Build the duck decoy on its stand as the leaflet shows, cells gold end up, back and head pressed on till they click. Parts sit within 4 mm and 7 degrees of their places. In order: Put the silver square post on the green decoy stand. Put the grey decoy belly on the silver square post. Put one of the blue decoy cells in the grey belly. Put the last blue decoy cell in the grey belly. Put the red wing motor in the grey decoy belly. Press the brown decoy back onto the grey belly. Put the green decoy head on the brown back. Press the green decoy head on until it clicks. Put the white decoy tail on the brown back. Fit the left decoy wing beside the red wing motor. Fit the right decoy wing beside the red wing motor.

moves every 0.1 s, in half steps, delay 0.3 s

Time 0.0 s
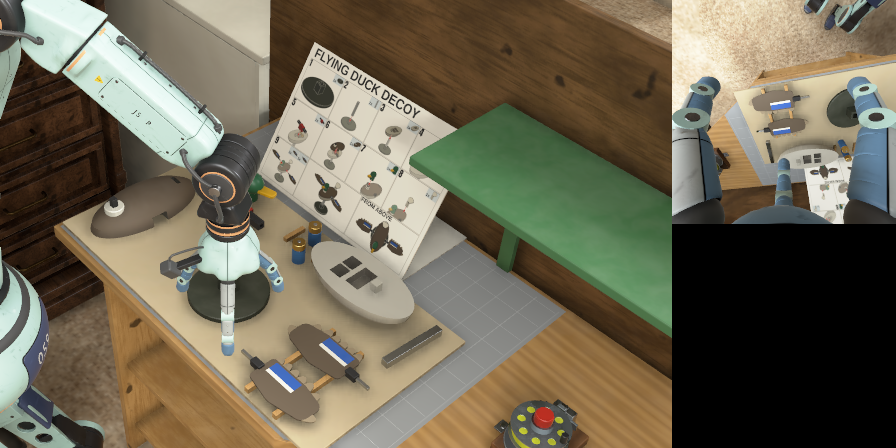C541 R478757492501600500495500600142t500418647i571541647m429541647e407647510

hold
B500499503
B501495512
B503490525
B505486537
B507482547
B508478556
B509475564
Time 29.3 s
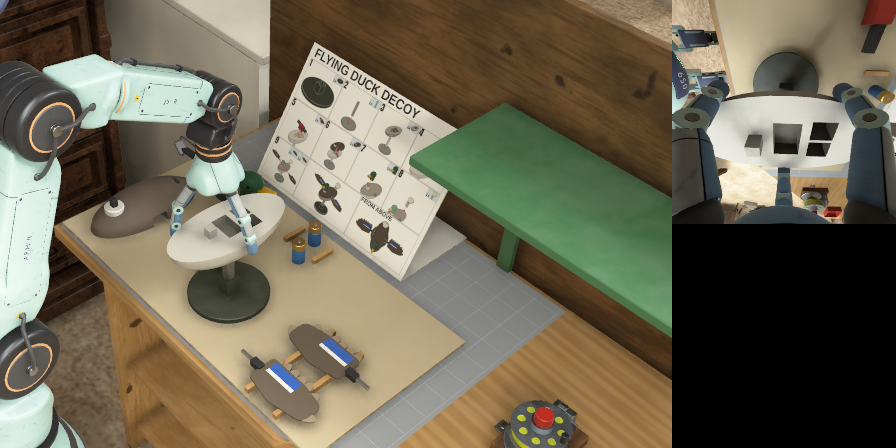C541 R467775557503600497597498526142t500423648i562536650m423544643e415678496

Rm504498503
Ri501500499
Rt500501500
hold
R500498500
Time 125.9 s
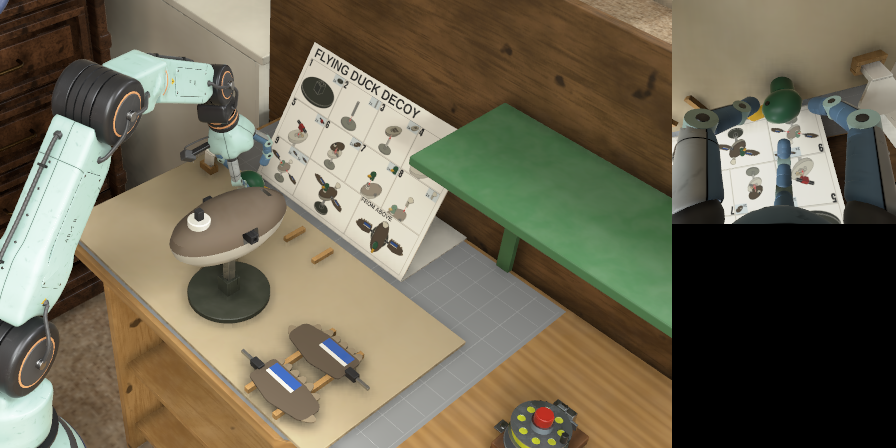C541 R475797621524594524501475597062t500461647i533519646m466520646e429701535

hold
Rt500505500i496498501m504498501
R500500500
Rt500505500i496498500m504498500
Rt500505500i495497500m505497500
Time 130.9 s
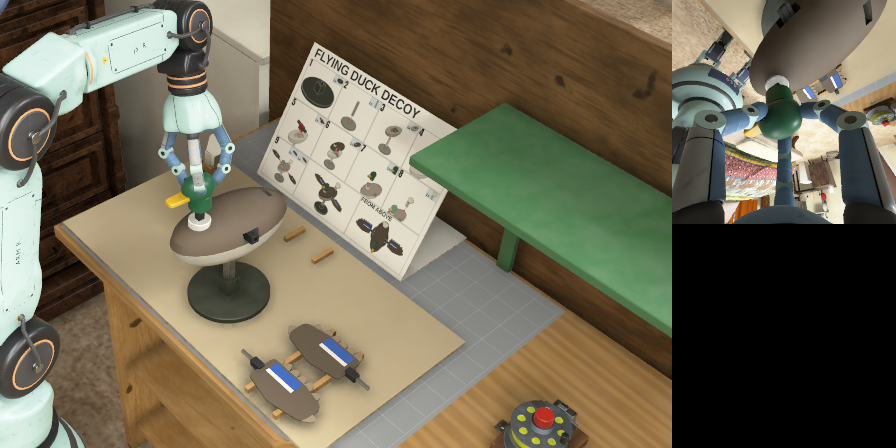C541 R462743545511596473590479463040t500471645i524514646m476515645e409675489

R500510500t500543471i457472459
Rt500542472i460477463m545466454
Rt500538475i464481465m549473454
Rt500536476i467483467
Rt500525483i502502509
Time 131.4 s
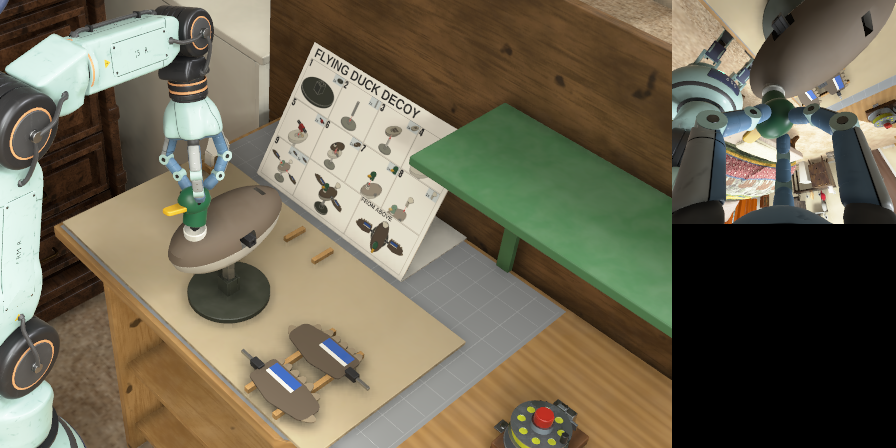C541 R461745545511596472590479463028t500476643i512505640m474514647e410676489

Rt500516493i507503520m521478477
Rt500517492i508505523m508485495
Rt500521489i500502511m512482490
Rt500524484i494498498m515480482
Rt500526482i491496493m516478478
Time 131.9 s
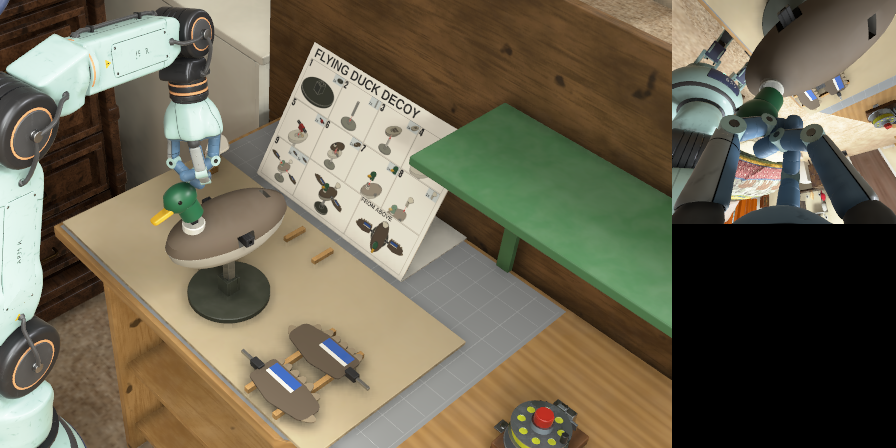C541 R461746545511595472590479463011t500501635i480487619m515503628e410676489

Rt500497507i519513524m484497515
Rt500488511i529519530m474503521
hold
Rt500494503m482500510
hold
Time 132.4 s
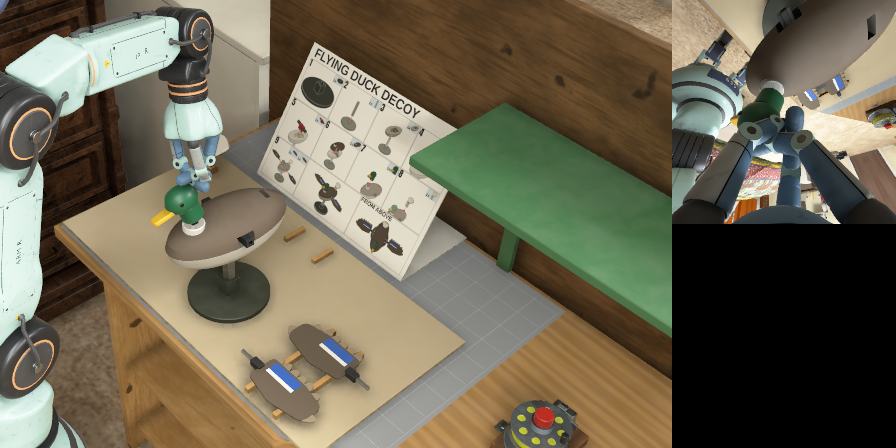C541 R461746545511596472590479463011t500502644i480486628m515502637e410676489

hold
R500500500t500541464i475485467m537471448
R500496500t500502498i515508510m496495500
R503492501m490496503
R503490503
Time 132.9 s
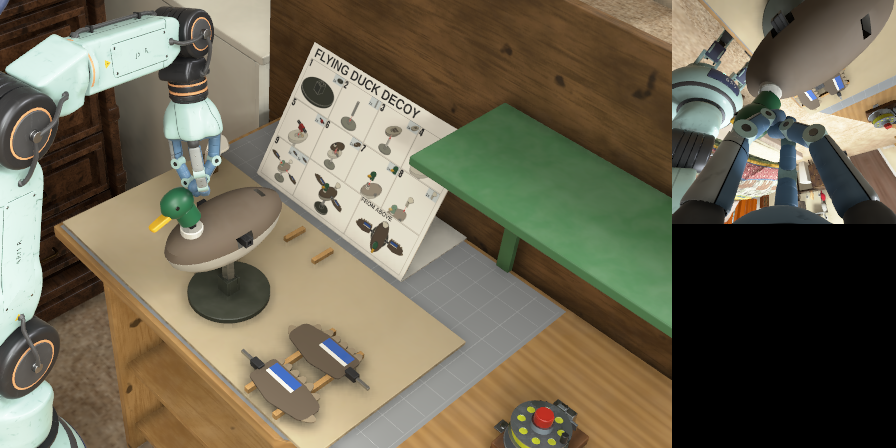C541 R461746545511596472590479463003t500498646i485492633m506506643e410676489

R503488503m486498507
R503486503t500502499
R504482505
R506480506
R506480506
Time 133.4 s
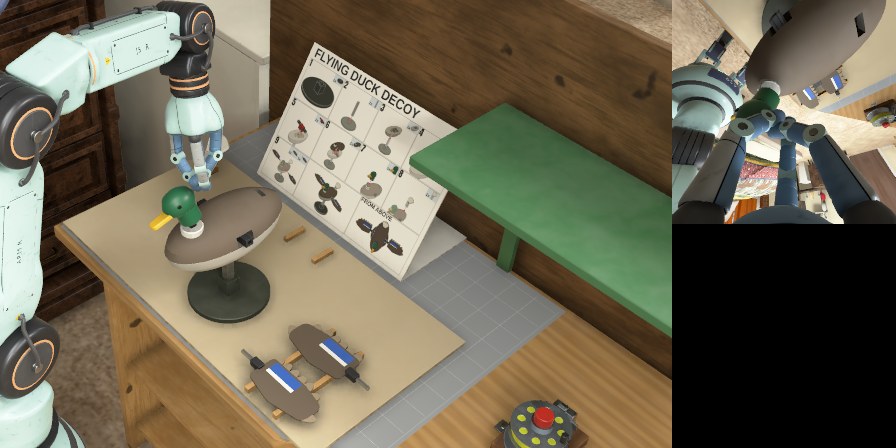C541 R462743546511596473590479463001t500493648i489494636m500507646e410676490

R506482504t500520488i497496497m519483483
R503484503t500529480i487491487m530477470
R503488503t500527481i489491488m527478472
Rt500518488i499497499m515483484
Rt500507496i512506512m497490500
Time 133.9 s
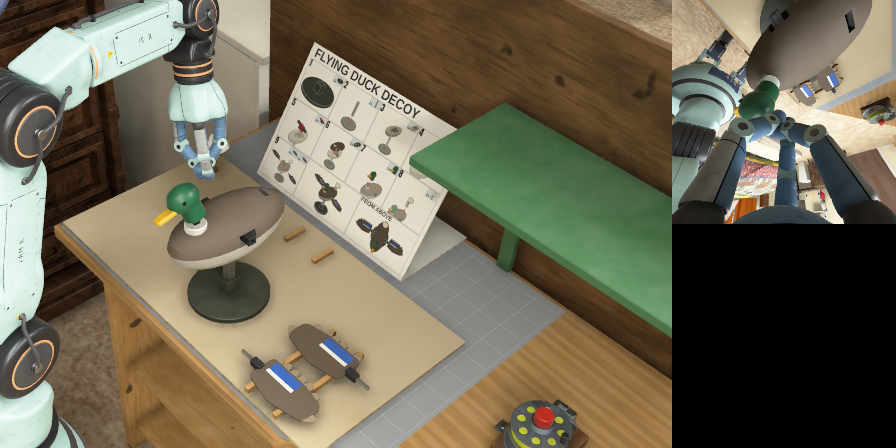C541 R464737547511596473590479463003t500497646i484494633m505506644e411676491

Rt500493504i525514520m481499511
hold
hold
hold
hold
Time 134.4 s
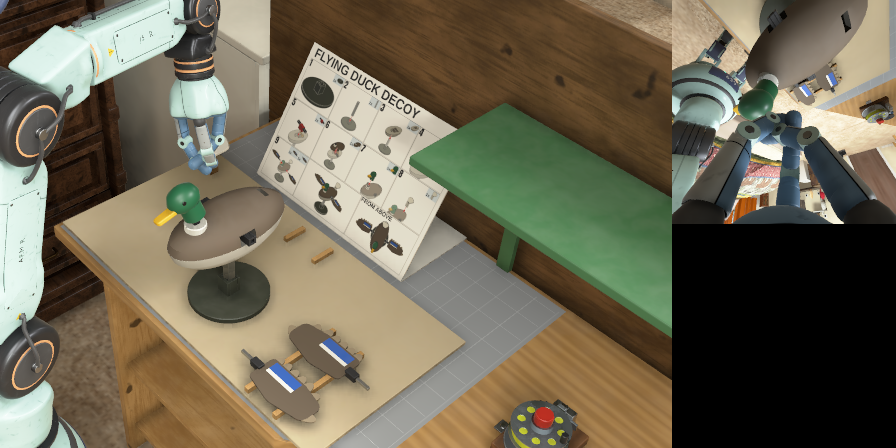C541 R464737547511596472590479463003t500495647i487492635m506506643e411676491

Rm497496500
Rt500502498
Ri514506510
Rt500505498i512505509m502493498
Rt500506497i512504508m503492497
